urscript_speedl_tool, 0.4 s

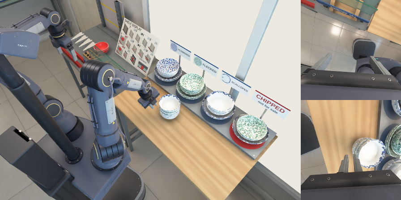R -32 929 714, 21 96 19, 72 -29 63, 13. L -492 701 906, 0 100 0, 83 0 -56, 110. Base. Camera 1084, -4 78 63, 100 5 0

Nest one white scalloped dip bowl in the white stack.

speedl(in_tool([-0.055, 0.063, 0.054, 0.00, 0.00, 0.00]), a=5) # right
rq_move(224) # right
speedl(in_tool([0.000, 0.000, 0.000, 0.00, 0.00, 0.00]), a=5) # left
rq_move(0) # left
set_base([0.000, 0.000, 0.000])
